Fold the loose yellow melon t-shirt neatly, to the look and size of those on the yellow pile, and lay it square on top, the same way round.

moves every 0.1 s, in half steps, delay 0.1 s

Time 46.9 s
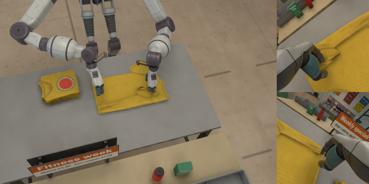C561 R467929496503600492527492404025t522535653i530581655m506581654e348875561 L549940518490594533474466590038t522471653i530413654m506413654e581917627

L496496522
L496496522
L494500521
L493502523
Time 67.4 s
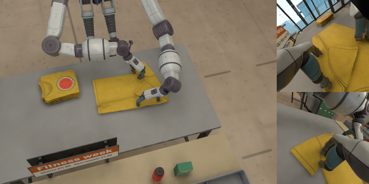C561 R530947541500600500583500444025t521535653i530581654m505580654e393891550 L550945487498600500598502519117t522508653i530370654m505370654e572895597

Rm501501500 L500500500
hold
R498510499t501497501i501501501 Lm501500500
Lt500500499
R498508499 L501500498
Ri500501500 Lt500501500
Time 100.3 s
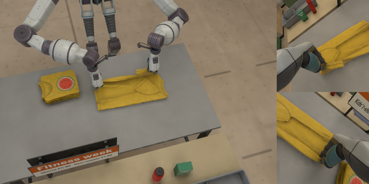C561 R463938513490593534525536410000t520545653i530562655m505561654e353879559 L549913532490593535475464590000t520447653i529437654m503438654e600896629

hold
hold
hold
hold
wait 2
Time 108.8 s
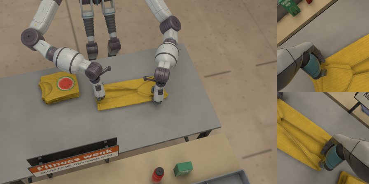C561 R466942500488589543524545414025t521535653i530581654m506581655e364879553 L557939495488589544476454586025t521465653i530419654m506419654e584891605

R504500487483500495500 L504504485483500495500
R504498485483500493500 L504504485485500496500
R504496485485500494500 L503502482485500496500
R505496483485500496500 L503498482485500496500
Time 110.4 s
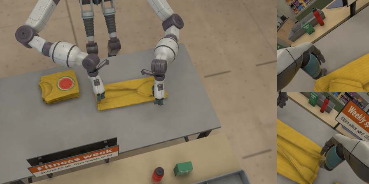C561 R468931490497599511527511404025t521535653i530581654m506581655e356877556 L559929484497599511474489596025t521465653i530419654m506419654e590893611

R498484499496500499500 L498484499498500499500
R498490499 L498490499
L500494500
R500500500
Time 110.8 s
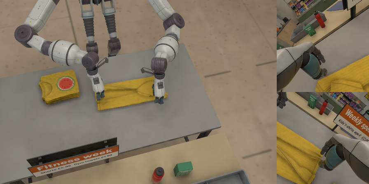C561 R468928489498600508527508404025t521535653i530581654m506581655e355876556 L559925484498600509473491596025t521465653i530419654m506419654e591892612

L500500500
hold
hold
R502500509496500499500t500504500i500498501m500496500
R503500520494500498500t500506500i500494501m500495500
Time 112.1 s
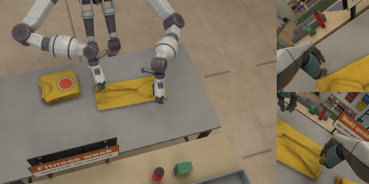C561 R470929503502600493527493404006t522545653i530570654m506573654e350879561 L559925484497600509473491596025t521465653i530419654m506419654e591892612

R504522530488500497500t500501500i500499500m500499500
R502528528490500497500t501504499i500497499m500498499
R504532524492500498500t500497501i500502501m500500501e492516512
R503532520492500498500e495514511
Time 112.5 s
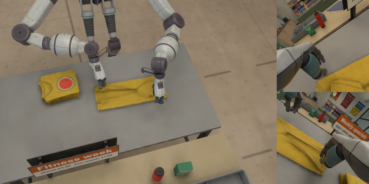C561 R471933509504599485527484405000t522550651i530567653m506571654e347884565 L559925484497600509473491596025t521465653i530419654m506419654e591892612

R502532515492500498500m500501501
R502532513494500498500
R501526511494500498500
R502522509
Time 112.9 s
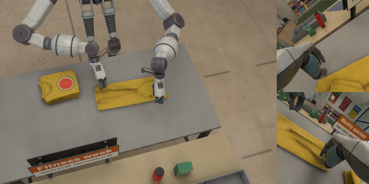C561 R471940512506598480527479406006t521545653i530571655m506571655e347887568 L559925484497600509473491596025t521465653i530419654m506419654e591892612

R501512504498500499500
hold
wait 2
R500502500
R501506498
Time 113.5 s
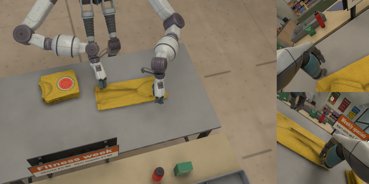C561 R471942513506597479527478406006t521545653i530571655m506571655e346889569 L559925484497600509473491596025t521465653i530419654m506419654e591892612

R501510496
R502510494
R501508496
R501508496
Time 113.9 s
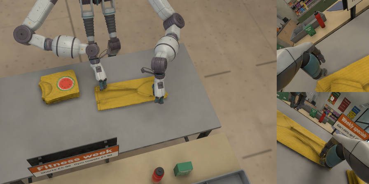C561 R471944512506597479527478406006t521545653i530571655m506571655e347890569 L559925484497600509473491596025t521465653i530419654m506419654e591892612

R501508496
R501508496
R501508496
R501510496
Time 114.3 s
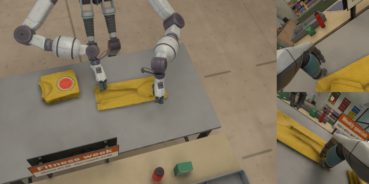C561 R472946511506597479527478406006t521545653i530571655m506571655e347891569 L559925484497600509473491596025t521465653i530419654m506419654e591892612

R501510496
R501510496
R500500500
hold
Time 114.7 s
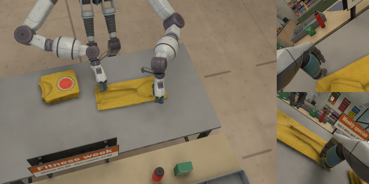C561 R472946511506597478527478406005t521546653i530571655m506571654e348891569 L559925484497600509473491596025t521465653i530419654m506419654e591892612

hold
hold
Ri500500499
hold
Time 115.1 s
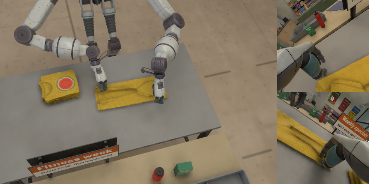C561 R472946511506597478527478406006t521545653i530571655m506571654e348891569 L559925484497600509473491596025t521465653i530419654m506419654e591892612

R500502500
R500502500496500499500
R499502502494500498500t500499501
R499502502494500498500i500501501
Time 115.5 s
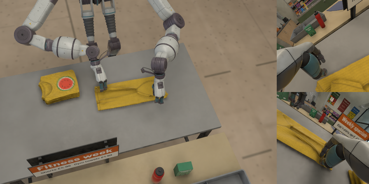C561 R472946511507597477527476407006t521545653i530571654m506571654e347891570 L559925484497600509473491596025t521465653i530419654m506419654e591892612

R500504500494500498500
Ri500500501
R498504499m500501500
hold
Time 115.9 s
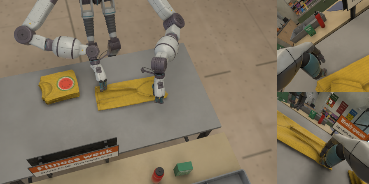C561 R472946511507596474527473407006t521546653i530572655m506571655e347892571 L559925484497600509473491596025t521465653i530419654m506419654e591892612

Rt500498500
Ri500508500m500510500
Ri499508500m501509499
Ri499515502m501512501
Ri499518503m500518505
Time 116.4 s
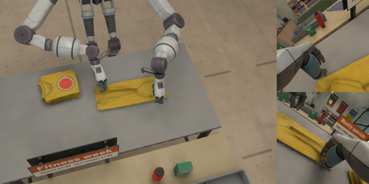C561 R472946511507596474527473407013t521545653i529578655m506580654e347892571 L559925484497600509473491596025t521465653i530419654m506419654e591892612

Ri500518502m500518504
Ri500519501m500517503
Ri501519499m500515500
Ri501519499m500515500
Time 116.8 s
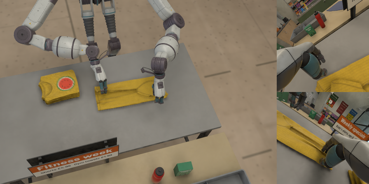C561 R472946511507596474527473407036t521545653i529602658m506601659e347892571 L559925484497600509473491596025t521465653i530419654m506419654e591892612

Ri501516498m500514499
Ri500511498m500513498
Ri500510498m500513497
Rm500512497
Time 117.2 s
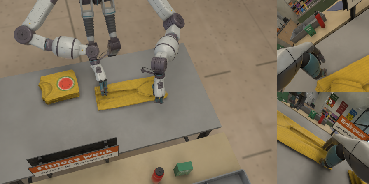C561 R472946511507596474527473407055t521545653i530621656m506619657e347892571 L559925484497600509473491596025t521465653i530419654m506419654e591892612

Ri500505499
R501502498
R501492496
R502480492i500501500
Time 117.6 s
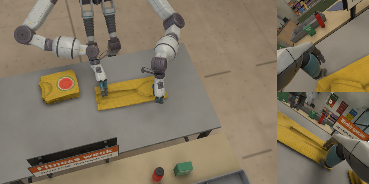C561 R472946511507596474527473407063t521545653i530627654m506628655e347892571 L559925484497600509473491596025t521465653i530419654m506419654e591892612

R502472486504502501500
R503470482508502502500
R504472480510500503500
R504476478510500503500e508476479
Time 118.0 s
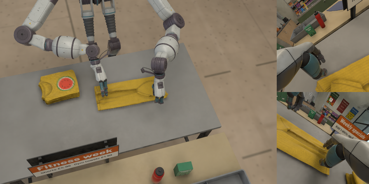C561 R472940508506597477526477406063t521544653i530626655m506628655e348890568 L559925484497600509473491596025t521465653i530419654m506419654e591892612

R502482480508500502500
R503486484506500502500
R500494492504500501500
hold
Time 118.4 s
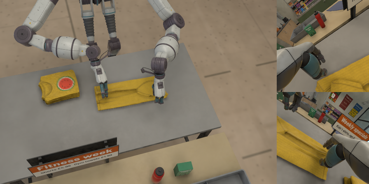C561 R473937504505598483526482405063t521544653i530626655m506628655e350886565 L559925484497600509473491596025t521465653i530419654m506419654e591892612

hold
R500500500
R501500498t500498500i500500499m500499500
R500498492502500501500t500501500i500496500m500495500
R503494484506500502500i500494500m500492500
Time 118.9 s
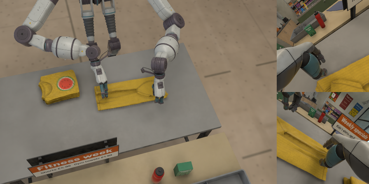C561 R473937504505598483526482405063t521543653i530624655m506628655e350886565 L559925484497600509473491596025t521465653i530419654m506419654e591892612

R502490478508500502500t500501500i500494499m500490500
R503490474508500502500t500501500m500489500
R502490471508500502500i500495499m500489500
R504490470510500503500i500493500m500489500
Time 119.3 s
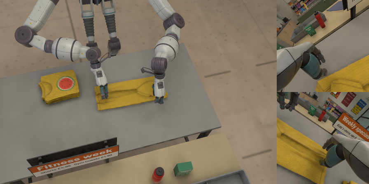C561 R473935499503599488526488404051t521544654i530616655m506615655e352885562 L559925484497600509473491596025t521465653i530419654m506419654e591892612

R503490468510500503500i500491500m499489500
R504490464510500503500i500490500m499489500e518482480
R504494464512498503500i500490500m500489500
R506498464512498503500i500490500m500489500
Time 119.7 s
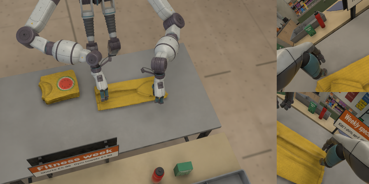C561 R474933492501600496527496404038t521545654i529605655m505602655e356882559 L559925484498600509473491596025t521465653i530419654m506419654e591892612

R506504466512500503500i500489500m500489500
R504506466510500503500i500489500m500489500
R505510468510500501500i500489500m500489500
R504516472510500503500i500489500m500489500
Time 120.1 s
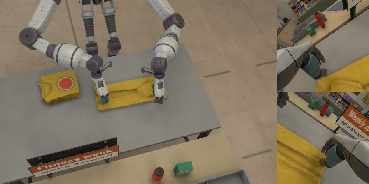C561 R475934485499600505527505404024t521545653i529591655m506588655e361880555 L559925484497600509473491596025t521465653i530419654m506419654e591892612

R503520474508500502500i500489500m500489500
R505522476506500502500i500489500m500489500
R504522478506500502500m500494500
R504520480506500502500i500493500m500496500e519498491
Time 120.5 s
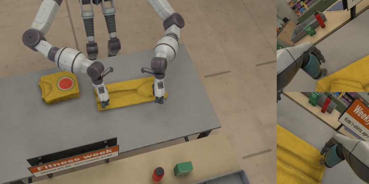C561 R475939480497599511527512404011t521545653i529578655m506574655e367881553 L559925484497600509473491596025t521465653i530419654m506419654e591892612

R503518484506500502500t500502499i500497499m500499499e517496492
R502516486504500501500t500499500i500496500m500499500
Rt500499500i500498500
R501504498
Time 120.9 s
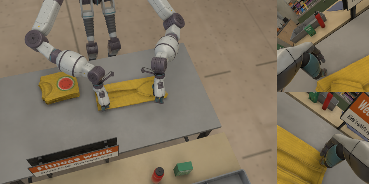C561 R476942477496599515527516405007t521545653i529573655m506572655e370880551 L559925484497600509473491596025t521465653i530419654m506419654e591891612

hold
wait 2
R500504500
R500508500
R500510500
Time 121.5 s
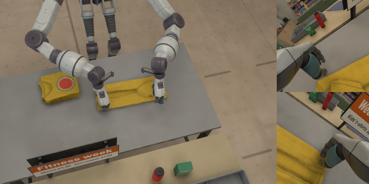C561 R476943477496599515527515405007t521544653i529572655m506572655e371881551 L559925484497600509473491596025t521465653i530419654m506419654e591891612

R500510500
R500510500
R500510500
R500510500
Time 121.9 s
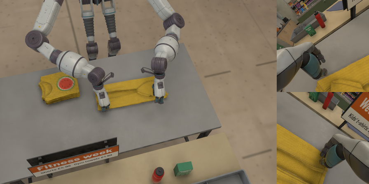C561 R476945477496599515527515405007t521544653i529572655m506572655e371882552 L559925484497600509473491596025t521465653i530419654m506419654e591891612

R500510500
R500510500
R500510500
R499512502i501500500
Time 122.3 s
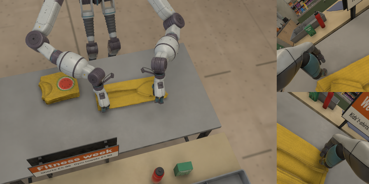C561 R476946476496599515527515405006t521544653i529571655m506571654e371883552 L559925484497600509473491596025t521465653i530419654m506419654e591891612

R500500500m500501500
hold
Ri500502500
hold
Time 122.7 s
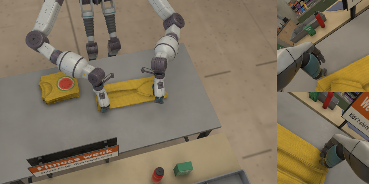C561 R476946476496599515527515405006t521544653i530570655m506571654e371883552 L559925484497600509473491596025t521465653i530419654m506419654e591891612

hold
hold
R499502502t499486500m500501501
Rt498479501
Rt495469502
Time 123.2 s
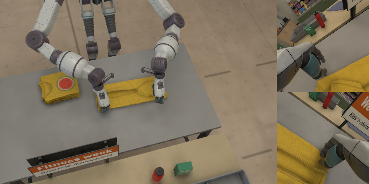C561 R476946477496599515527515405009t521542653i530571654m506571654e371883552 L559925484497600509473491596025t521465653i530419654m506419654e591891612

Rt495475501
Rt496481500
Rt497485499
Rt498488499
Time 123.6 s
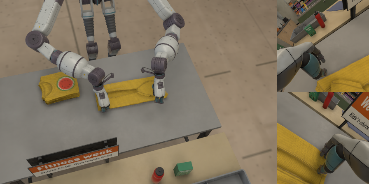C561 R476946477496599515527515405041t516510655i530572654m506571655e371883552 L559925484497600509473491596025t521465653i530419654m506419654e591891612

Rt498488498
Rt498489497
hold
Rt499495499
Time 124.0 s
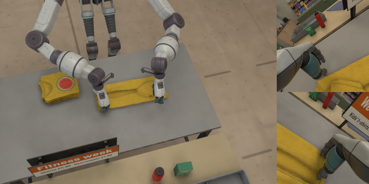C561 R476946477496599515527515405056t514495653i530572654m506571655e371883552 L559925484497600509473491596025t521465653i530419654m506419654e591891612

hold
R500500500
R499492502 L492500498500504500500
R499482504m500501500 L484498497500510500500
